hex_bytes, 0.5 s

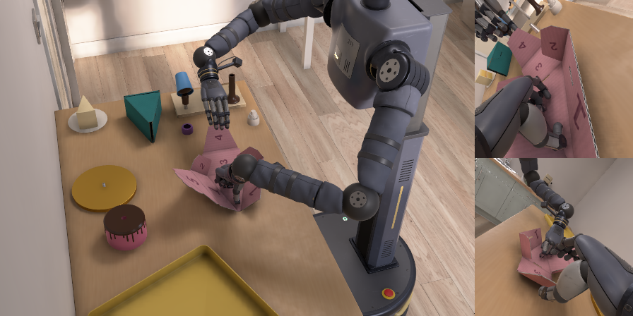R -48 1212 1528, 11 88 -46, 21 -47 -86, 67, tips 15 7 124, 21 88 125, 4 90 125, -13 91 122, -28 93 108. L -18 1319 1325, -13 99 -3, 24 0 -97, 31, tips 16 -15 107, 16 -79 108, 6 -44 74, -10 -40 66, -21 -39 59. Base. Camera 2167, 0 66 75, 100 0 0

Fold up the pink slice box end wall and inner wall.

7FA78D9AA8008008008A180083D8007FF79F7FF80179980180177E80180077880D800800800800800800A1C8008008007F67F87F3800800800800800800800800800800800800
